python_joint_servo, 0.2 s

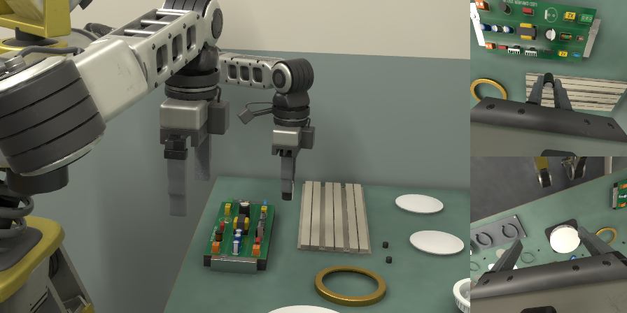R joints 112 45 -86 126 -66 96 -97, 312 -137 1070, 0 0 -100, 0 100 0, 110. L joints 52 69 -53 115 79 -96 38, 382 322 906, 0 0 -100, 5 100 0, 21. Torso joints 398. Base. Camera 527 -961 1411, -18 93 -33, 98 20 2
right.servo_j([1.960, 0.783, -1.507, 2.191, -1.146, 1.681, -1.700])
right.gripper.move(0.110)
left.servo_j([0.904, 1.206, -0.916, 2.006, 1.374, -1.681, 0.666])
left.gripper.move(0.021)
torso.move(0.398)
base.move(0.000, 0.000, 0.000)

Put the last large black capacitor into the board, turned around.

right.servo_j([1.961, 0.783, -1.507, 2.192, -1.146, 1.680, -1.699])
left.servo_j([0.860, 1.307, -0.916, 2.152, 1.404, -1.630, 0.297])
left.gripper.move(0.000)
